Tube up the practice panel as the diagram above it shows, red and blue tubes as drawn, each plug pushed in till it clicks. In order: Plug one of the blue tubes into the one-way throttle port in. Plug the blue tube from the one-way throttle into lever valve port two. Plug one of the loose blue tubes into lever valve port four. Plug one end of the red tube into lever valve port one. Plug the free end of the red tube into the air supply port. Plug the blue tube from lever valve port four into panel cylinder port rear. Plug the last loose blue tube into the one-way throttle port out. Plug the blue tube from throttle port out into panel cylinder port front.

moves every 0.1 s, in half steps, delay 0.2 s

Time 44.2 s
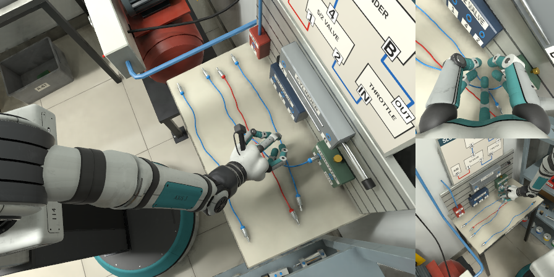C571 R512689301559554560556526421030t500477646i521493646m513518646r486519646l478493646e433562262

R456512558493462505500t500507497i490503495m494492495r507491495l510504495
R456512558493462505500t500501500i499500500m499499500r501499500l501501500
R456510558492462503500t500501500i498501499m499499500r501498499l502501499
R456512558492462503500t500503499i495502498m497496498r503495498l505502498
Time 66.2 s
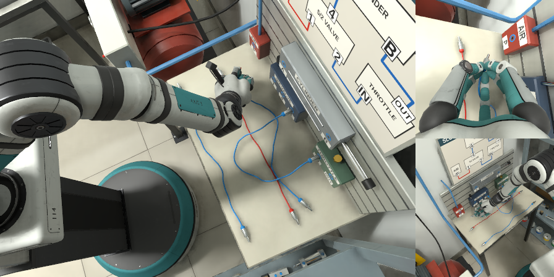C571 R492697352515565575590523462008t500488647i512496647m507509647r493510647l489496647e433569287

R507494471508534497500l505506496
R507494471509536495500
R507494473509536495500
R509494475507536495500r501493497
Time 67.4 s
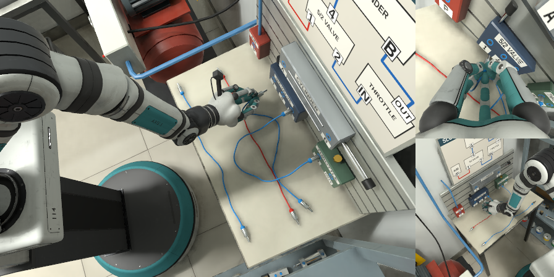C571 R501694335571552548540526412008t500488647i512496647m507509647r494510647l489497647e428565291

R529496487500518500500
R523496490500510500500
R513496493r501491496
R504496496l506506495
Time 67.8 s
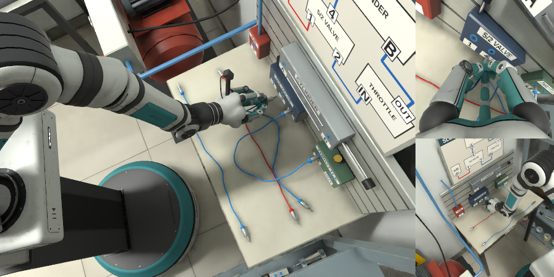C571 R508693332578551536526527407008t500488647i512496647m507509647r494510647l489497647e428565293

hold
hold
R498498498
hold
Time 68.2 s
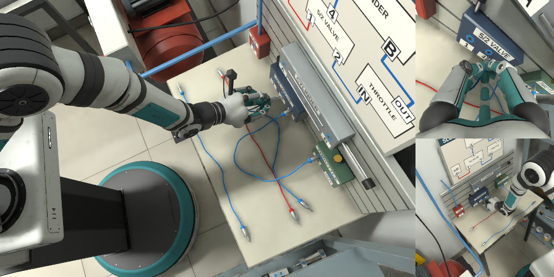C571 R509693331578551536525526407007t500488647i512496647m508509647r494509647l489496647e428566293

Rr501492496
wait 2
R500496500l506507496
R502496504
R501496506
R502496504l506508495
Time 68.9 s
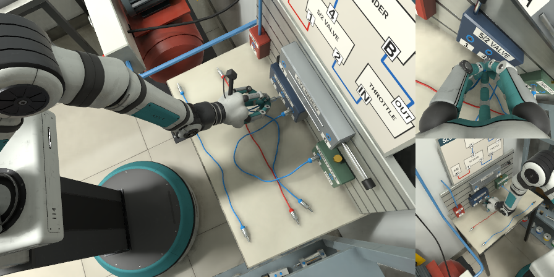C571 R509693332578551536525526407007t500488647i512496647m508509647r494509647l489496647e428566293

R504496502
R506498501
R506498501
R506498501r500492496
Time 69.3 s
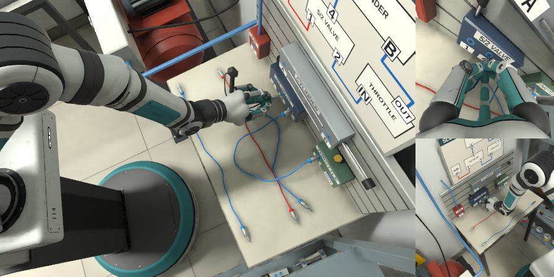C571 R510693333578551536525526407007t500488647i512496647m508509647r494509647l489496647e428566294

R506498501
R506498501
R506498501
hold
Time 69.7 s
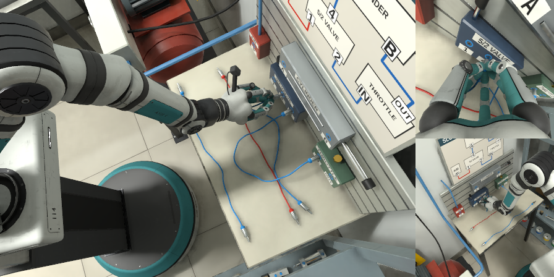C571 R511693334578551536525526407007t500488647i512496647m508509647r494509646l489496646e428566294

hold
hold
R508504497503492486500
R516508498508486479500
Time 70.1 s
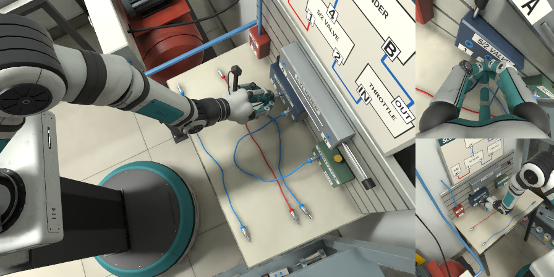C571 R512693334578551536525526407007t500488647i512496647m507509647r493509646l489496646e428567294

R520506500508490485500
R520500504503496492500l507508496
R521494508
R525494509
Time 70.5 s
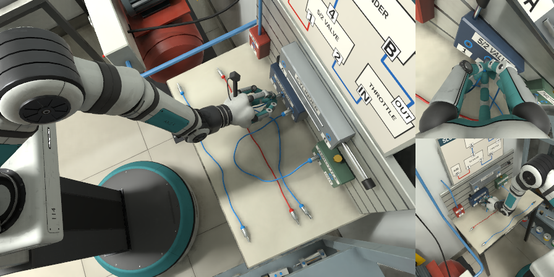C571 R514695334580543542533527410007t500488647i512496647m507509647r493509646l489496646e432572293

R521494506
R523492506
hold
R521494506r501491497
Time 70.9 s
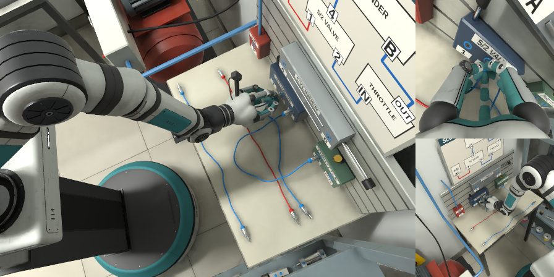C571 R515695334580543542534526410007t500488647i512496647m507509647r493509646l489496646e433573293

R514494503
R504494498
R496494496r501491497
R491494493
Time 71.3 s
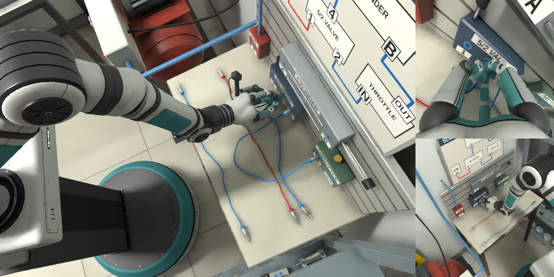C571 R515695334580543542534526410007t500488647i512496647m507509647r493509647l489496647e433573293

hold
hold
Rr501492496
hold
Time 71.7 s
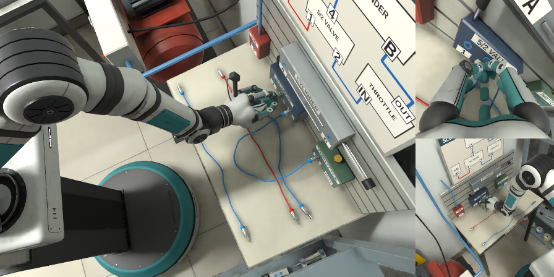C571 R514694334580541543534526410007t500488647i512496647m507509647r493509647l489496647e432572293

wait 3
Rl507509494
hold
hold
Rr501493495
hold
hold
Rr500492496
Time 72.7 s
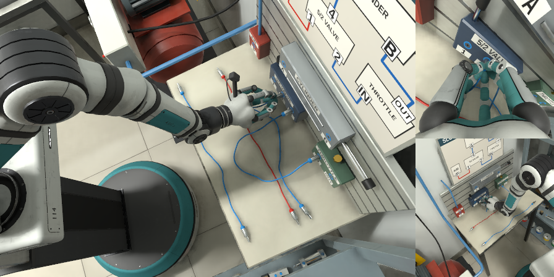C571 R514694334581541543534526410007t500488647i512496647m507509647r494509647l490496647e432572292

R494498495
hold
hold
hold
Rl506507494
Rr500491496
hold
Rl506508495
hold
hold
Rr500491497
hold
hold
hold
Rl507508495
Rr501492496
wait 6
Rr500493496
hold
hold
hold
hold
Rl507508496
hold
Rr500492497
Rm499499499
hold
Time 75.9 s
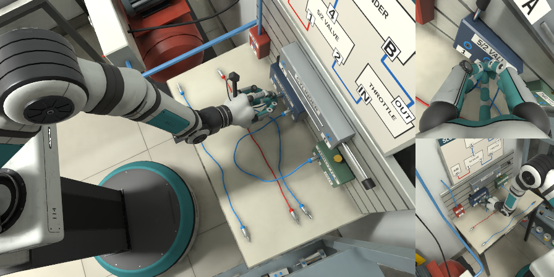C571 R514694334581541543534526410008t500488647i512496647m508510647r494510647l490497647e432572293

Rm499499499
hold
Rl506507495
Rr499491496
hold
hold
Rl506507495
hold
Rr499491496l506506495
hold
hold
hold
hold
hold
hold
Rl506507495
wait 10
Rr499492496
hold
hold
hold
hold
hold
hold
hold
Rl506507496
hold
hold
hold
hold
hold
hold
hold
hold
hold
R498498498t500498499i501500499m500501499r497494496l504506496
Rt500495499i505499499m502504499r495497497l500504496
Rt500492500i508498500m504507500r492501498l495503497
R494498495t500490500i510497500m506509500r489505497l490501497
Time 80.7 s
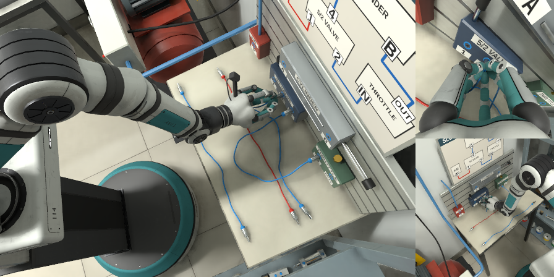C571 R514694334581541543534526410009t500487647i512496647m508510647r493510646l489497646e432572293

R487494493t500491500i509497500m506508500r489507498l489500498
R477486488i506498500m504505500r490507499l489500499
R467472485r493507500l491499500
R459464484r501504503l495497502
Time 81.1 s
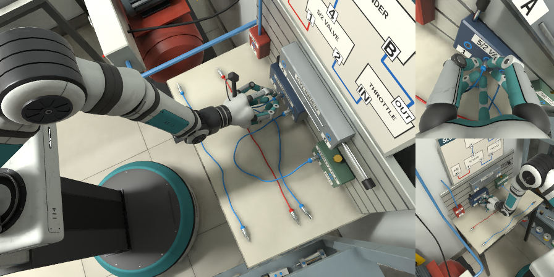C571 R513693333581541543534526410030t500476646i522493646m513519646r484515643l480496643e432572292

R458472498500490502500r504502503l500497503
R463488512500480502500t500501500i499500500r501506503l497495503
R468498521500474504500r501503501l501498502
R470502521497468506500t500502500i498500500m499499500r502499500l504500500
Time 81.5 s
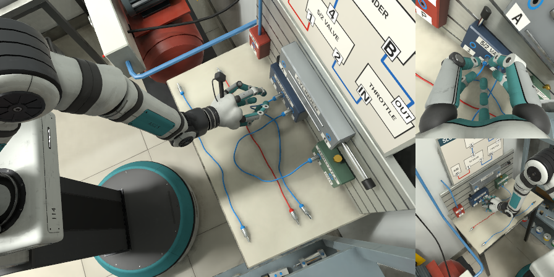C571 R505688332578542546538526411035t500475646i524492647m515520646r483521646l474493646e428565291

R474502519495464508500r503496500l504501500
R478504518493464507500t500502500i498501500m498498500r503496500l505501500
R482506516493464507500m499498500r503496500l503501500
R484506514491464509500t500502499i496502498m498497498r502497498l503501498
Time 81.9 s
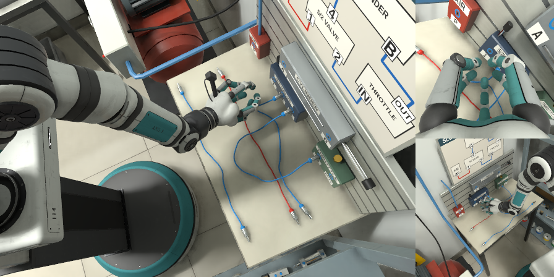C571 R498689337564547561557526422033t500477646i522492647m514519646r484521647l476492646e429563287

R487506513491464507500t500507497i489503495m494491495r506492495l509503495
R487506513491464507500t500502500i499500500m499499500r502498500l502501500
R487508513491464507500t500501500i499500500m499499500r501499500l501501500
R489506513489464505500t500503499i495502498m497496498r504495498l506502498
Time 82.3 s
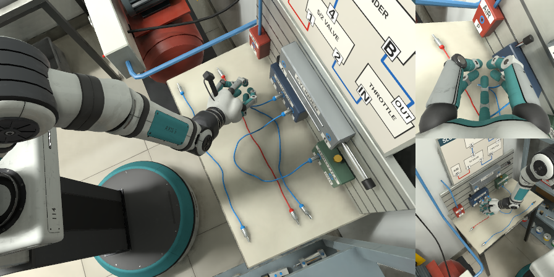C571 R494691341543554572574525437021t500481645i516495644m510514644r488515644l482494644e430563284

R489508513489464505500t500499502i503499502m502502502r499501502l498499502
R489510513489464505500t500501500i499501500m499499500r501499500l501500500
R488510515490464503500t500497502i505498503m503504503r497504503l495498503
R488510515490464501500
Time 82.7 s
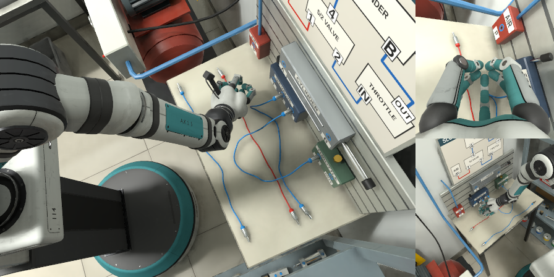C571 R492694345521561576587524457019t500482646i515495645m510514645r490514645l484495645e432565282

R488512515490464501500i503499501
R488512517490464501500
R488514519490464501500
R486514519492464499500
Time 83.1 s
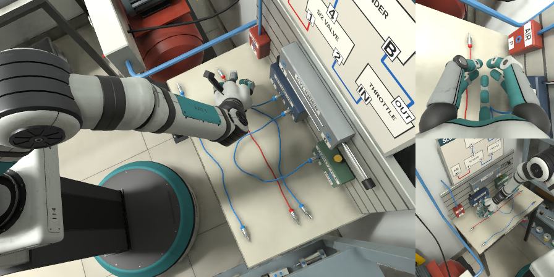C571 R489697348501567574595522479025t500480647i519494646m512516647r488517647l480494647e434569283

R486516519494466499500
R486516521496468500500
R486518521496474500500
R486516517498480500500
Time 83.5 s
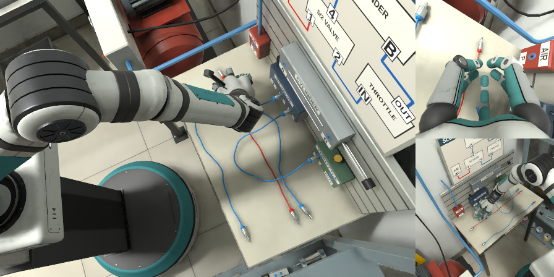C571 R486701353482571568598522503025t500480647i519494646m512516647r488517647l480493647e436576287

R491510511500486500500
R493506507500492500500
hold
hold
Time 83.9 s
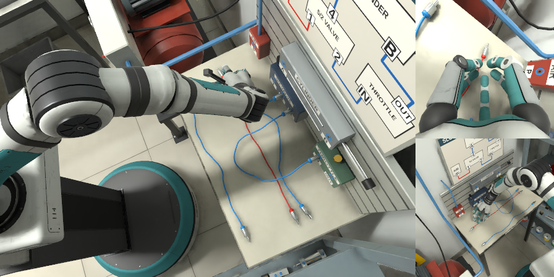C571 R483704356473572564596522516025t500480647i519494646m512516647r488517647l480493647e438582290

hold
R498498498
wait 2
R490506515
R485516533
R482522538
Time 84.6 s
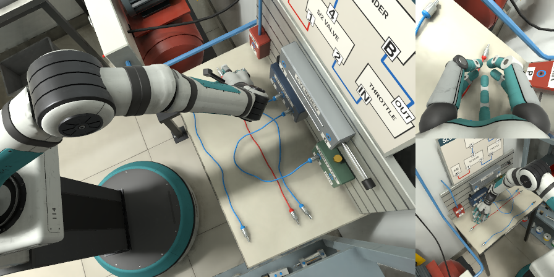C571 R483705357473572564596522516025t500480647i519494646m512516647r488517647l480493647e438582291

R485524533
R488524521
R493522511
R496514504
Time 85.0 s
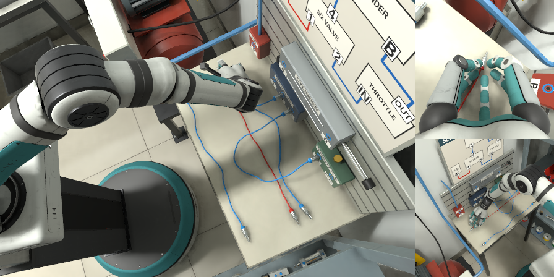C571 R480710365473572563596522517025t500480647i519494646m512516647r488517647l480493647e437586296

R498508500t500502500i499500500m499499500r501498500l502501500
R498506498t500505500i496501500m497496500r503496500l504502500
R498506498t500505500l504502500
Rt500505500i496502500m497496500r502497501l503502501
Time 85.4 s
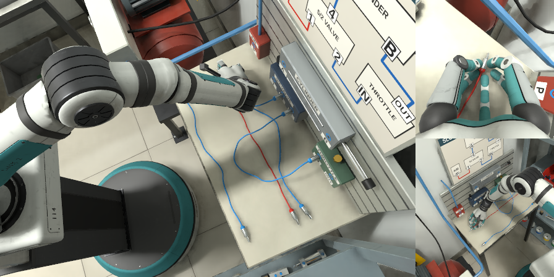C571 R479713366473572564596522517022t500481647i519494646m512516647r490515646l483493646e437589297

Rt500505500i495502500m497495500r501497501l503502501
R498498498t500504500m497496500r501497501l503502501
R498494498t500501500i499500500m499499500r499499500l500501500
R498490500t500505498i494502497m496495497r503494497l506503497
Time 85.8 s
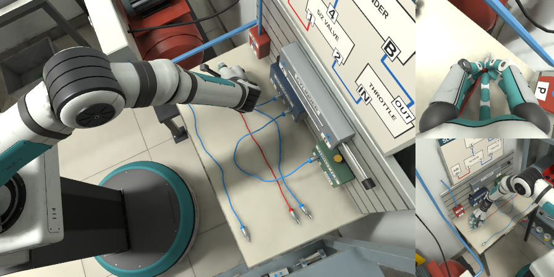C571 R479714366473572564596522516011t500487647i514496647m508511647r493511647l488495647e437590297

R498484500t500502499i497501500m499499499r501497499l502502499
R498472498
R498462496l502502500
R498456498m499499500r501497499l503503499
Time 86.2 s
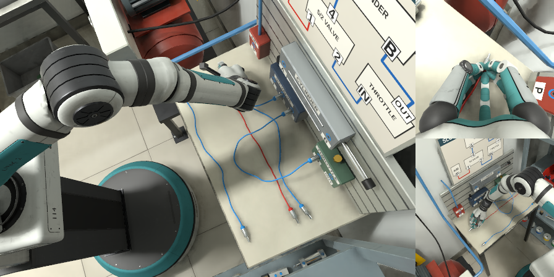C571 R479712366473572564596522517008t500488647i512496647m507510647r493511647l488495647e437588297

R498456498t500501500r501496499
R498466498
R498480498r501495498l504503498
R498490498
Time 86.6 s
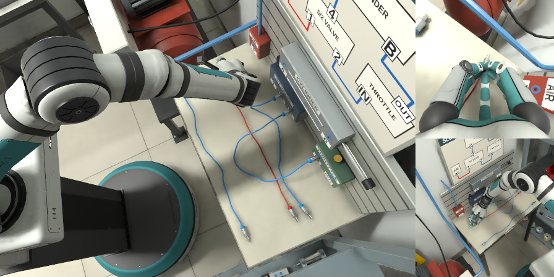C571 R479703366473572564596522516009t500488647i512496647m507510647r493511648l488496648e435582296

Rr501495497
hold
Rr501494497l504504497
hold
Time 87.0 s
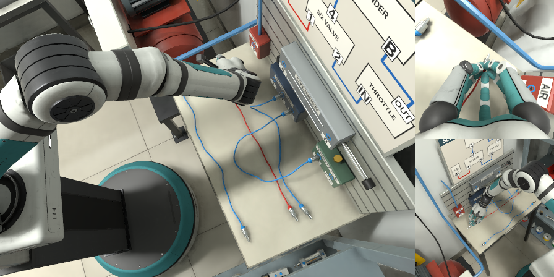C571 R479701366473572564596522517008t500488647i512496647m507510647r493511647l488496648e435580296

R503496492502504500500l505504497
R508492483502512500500r501493497
R513490471502520500500
R516490465502526500500
